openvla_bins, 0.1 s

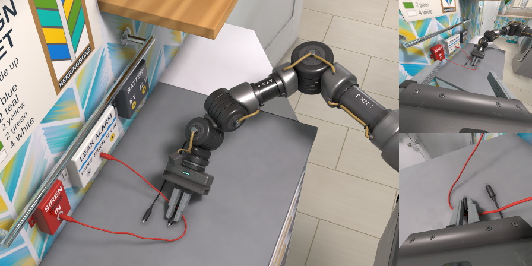R -61 197 1336, -35 93 2, -89 -34 31, 11. L -119 280 899, -5 -53 85, 98 12 14, 110. Camera 2020, -2 -65 -76

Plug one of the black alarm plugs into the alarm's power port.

128 124 123 128 128 128 0 128 128 128 128 128 128 255
